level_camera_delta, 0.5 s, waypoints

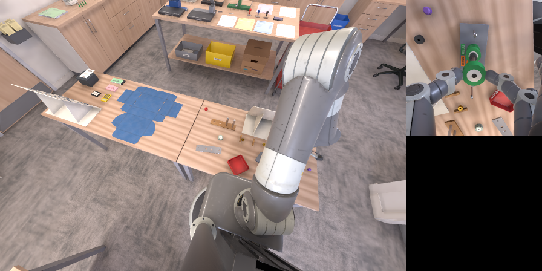R 469 752 264, -1 100 -1, -63 -2 -78, 35, tips 0 -31 176, 30 103 172, 0 28 178, -30 102 173. Base. Camera 1722, 0 88 48, 100 0 0

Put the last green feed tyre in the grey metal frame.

R501506501500500500485t500505499i500500500m500493498r500500500 B500500500
